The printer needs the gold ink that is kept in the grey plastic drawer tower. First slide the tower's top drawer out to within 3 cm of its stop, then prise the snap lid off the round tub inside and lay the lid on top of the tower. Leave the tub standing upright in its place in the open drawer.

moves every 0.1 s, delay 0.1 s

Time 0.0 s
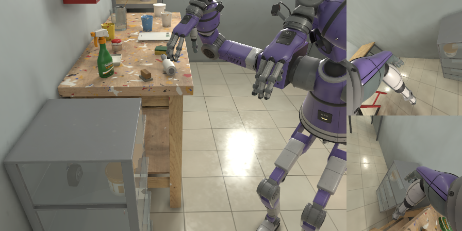C532 R517589496500600500431500428096t515488623i521606624m504606625r487607622e551600553 L567578409500600500569500572096t515512623i521394624m504394625r487393622e641557385

hold
R500498500 L500498500
R500494500e501494500 L501493501e495501499
R501487501e501487501 L501487501e492500499
R501481501e502481502 L500482501e492495500
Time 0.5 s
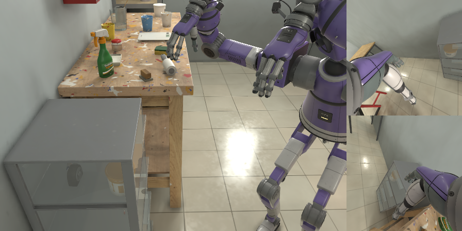C532 R517587496500600500431500428096t515488623i521606624m504606625r487607622e551599553 L567575410500600500569500572096t515512623i521394624m504394625r487393622e640558385

R501477500e503476502 L500477500e494490502
R500472500e503471503 L500472500e494486505
R500475500e503473503 L500475500499500500500e495486504
R500475500e503474503 L500475501e496485504
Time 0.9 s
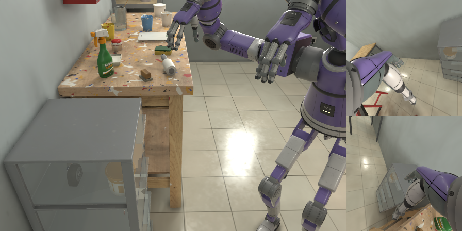C532 R517577496500600500431500428096t515488623i521606624m504606625r487607622e552589554 L567565410500600500569500572096t515512623i521394624m504394625r487393622e637554386

R500479500499500501500e502478502 L500479500e498485502
R500477500e503476502 L500477500e498484503
R500479500e503477502 L500479500500500500500e498484502
R500478500e503476502 L500479500e499483502
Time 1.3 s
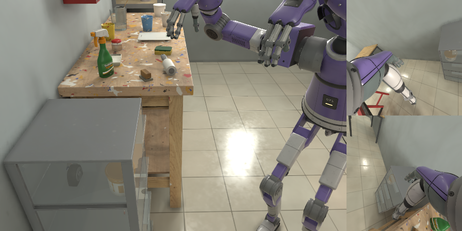C532 R517567496499600500431499428096t515488623i521606624m504606625r487607622e553579555 L568556410500600499569501572096t515512623i521394624m504394625r487393622e636547388

R500477500e503474502 L500477500e499481503
R500476500e503473503 L500476500e500480503
R500476500e503473503 L500476500e501479503
R500476500e504472503 L500475500e501478504
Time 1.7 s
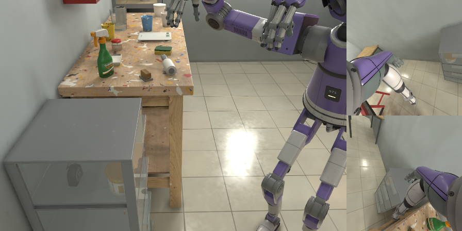C532 R517558496499600500431499428096t515488623i521606624m504606625r487607622e555568556 L568546410499600499569501572096t515512623i521394624m504394625r487393622e635539389

R500476500e504472503 L500476500e501479504
R500479500e503476503 L500480500e501482503
R500481500e503477503 L500481500e501482502
R499483500e503478504 L499483500e501483502
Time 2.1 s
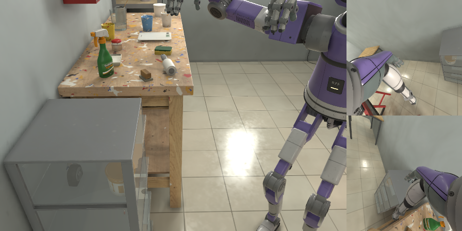C532 R517548496499600500431499428096t515488623i521606624m504606625r487607622e556557557 L568537410500600499569501572096t515512623i521394624m504394625r487393622e636531390

R499485500500500500500e503480504 L499486499e502484501
R499494499 L499494499
R499499499501500499500 L499499498501500500500
L499501499
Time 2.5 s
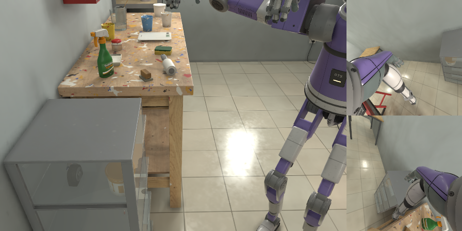C532 R517544496500600500431500428096t515488623i521606624m504606625r487607622e557550558 L567533409500600499569501572096t515512623i521394624m504394625r487393622e636525391

R500498500
hold
hold
R498504497499502502500t500504501i500496501m500496500r500496500
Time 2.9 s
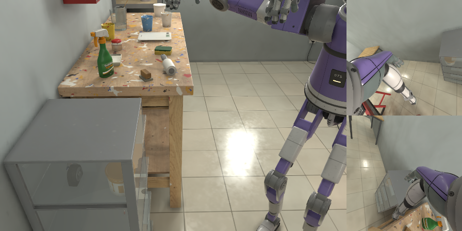C532 R517544496500600501431501428096t515488623i521606624m504606625r487607622e558549558 L567533409500600500569500572096t515512623i521394624m504394625r487393622e636525391

R496511494499504504500t500510501i500490501m500490500r500490500
R492522488499506507500t500511501i500488501m500488500r500488500
R489531483499509510500t500513500i500488500m500488500r500488500
R486538479498511513500t500512500i500489500m500488500r500488500
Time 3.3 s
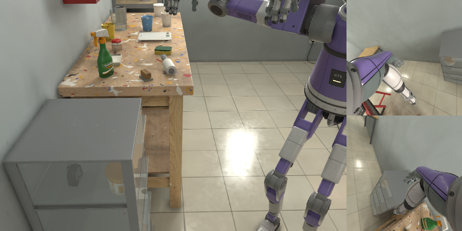C532 R514550493493600500427494432081t515499624i521594626m504595625r488595622e556554558 L567533409500600500569500572096t515512623i521394624m504394625r487393622e636525391

R485542477498512515500t500512500i500489500m500488500r500488500
R486543477498512515500t500513500i500489500m500488500r500488500
R487543478497512515500t500511500i500489500m500488500r500489500
R488542480496511515500t500504500i500498500m500499500r500495500
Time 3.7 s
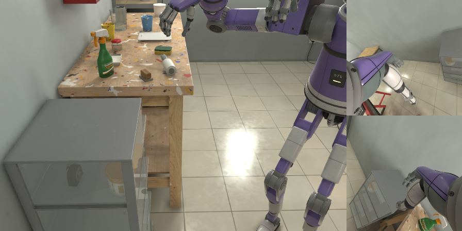C532 R507567483473596500419477446050t515515624i521579626m504580625r488580622e554571554 L567533409500600500569500572096t515512623i521394624m504394625r487393622e636525391

R488544481496511516500t501518497i500490498m500495499r500496500
R488544483495510516500t500501500i500497500m500497500
R489544485495509517500t500507499i500494499m500495499
R490545486495509517500t499494501i500502500m500499500
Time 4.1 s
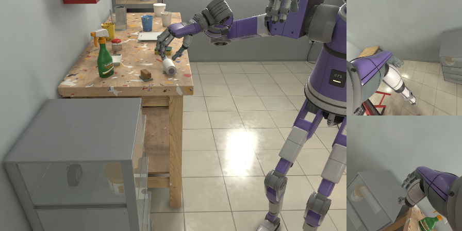C532 R502585476452588499419456461034t515524624i521572625m504574625r488574622e557586552 L567533409500600500569500572096t515512623i521394624m504394625r487393622e636525391

R491546487495509517500i500502500
R491546488494508517500
R491546488494508518500t500498500e528543485
R492545489494507518500e529540482
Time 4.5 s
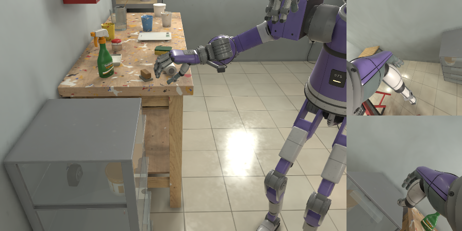C532 R497603470433574499428435475038t515521624i521573625m504573625r488574622e565603548 L567533409500600500569500572096t515512623i521394624m504394625r487393622e636525391

R493545489495507518500e529538478 L500500500
R493547490495507518500e528536475
R493546490494507519500e524531472
R494547490494506518500e519525469
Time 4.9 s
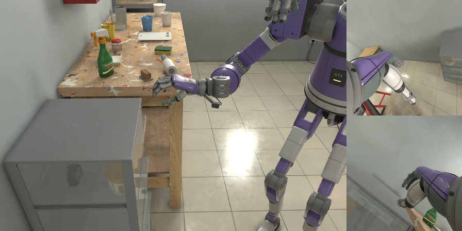C532 R493621466417556502445418487038t515520624i521573625m504573625r488574622e576619539 L567533409500600500569500572096t515512623i521394624m504394625r487393622e636525391

R494547490494505518500e512520465
R493544491494505517500e504514462
R490540492495504516500
R483529493496502512500
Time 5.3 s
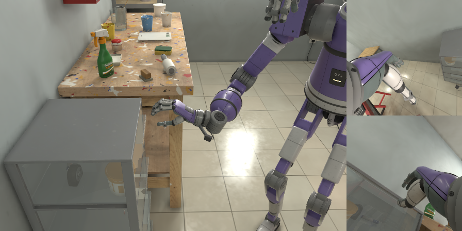C532 R490640462406534505466406498038t515520624i521573625m504573625r488574622e582627525 L567533409500600500569500572096t515512623i521394624m504394625r487393622e636525391

R477519496497501508500
R475510499
R477504500500501501500
R483501500
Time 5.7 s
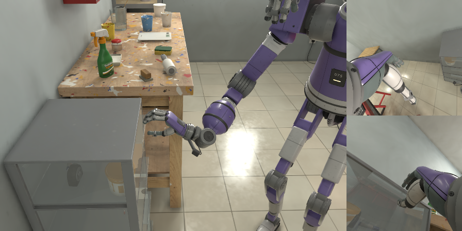C532 R481646460403523505477403502038t515520624i521573625m504573625r488574622e577627510 L567533409500600500569500572096t515512623i521394624m504394625r487393622e636525391

R490500500
hold
hold
hold
Rt500503500i500499500m500498500r500497500
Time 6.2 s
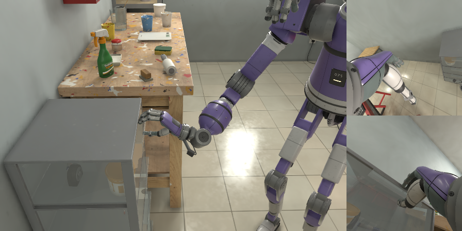C532 R478646460403523506477403502038t515520624i521573625m504573625r488574622e574626507 L567533409500600500569500572096t515512623i521394624m504394625r487393622e636525391

Rt500505500i500497500m500496500r500495500
Rm500496500r500495500
Rt500504500i500497500m500496500r500495500
Rt500504500i500497500m500496500r500495500
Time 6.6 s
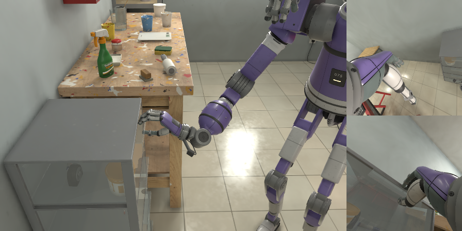C532 R478647460403524506476403502030t515525624i521570625m504569625r488569622e574625507 L567533409500600500569500572096t515512623i521394624m504394625r487393622e636525391

Rm500496500r500495500
Rt500499500i500497500m500496500r500495500
Ri500497500m500496500r500495500
Rm500496500r500499500
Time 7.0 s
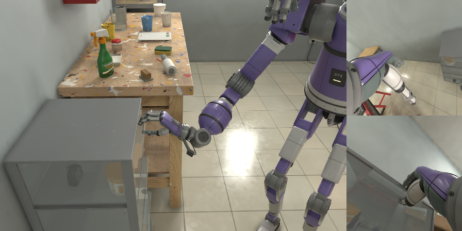C532 R478647460403524506476403502025t515526624i521566625m504565625r487563622e574625507 L567533409500600500569500572096t515512623i521394624m504394625r487393622e636525391

Ri500497501m500501500
Ri500497501m500501500
Ri500496500
Rt501507499i500496499m500498500r500498499
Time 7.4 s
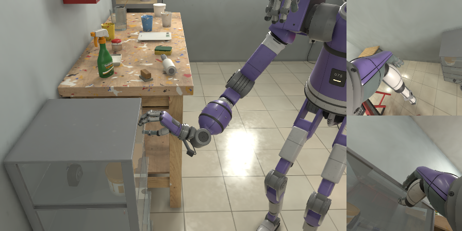C532 R478646460403524506476403502025t515525624i521563626m504565625r487563622e574625507 L567533409500600500569500572096t515512623i521394624m504394625r487393622e636525391

Rt502520495i500489496m500494498r500496499
Rt503531488i499483493m500491496r500495498
Rt504533487i499481492m500490496r501494498
Rt503533486i499480492m501489496
hold
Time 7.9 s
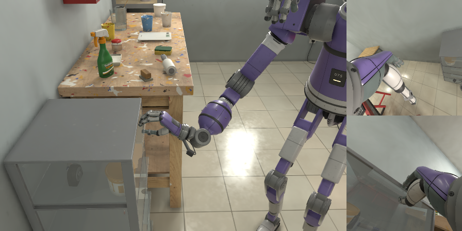C532 R477646460403523506477403502019t515528624i521562625m504563625r488562621e574625507 L567533409500600500569500572096t515512623i521394624m504394625r487393622e636525391

Rm501490496
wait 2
R505500500
R511500500
R522500500
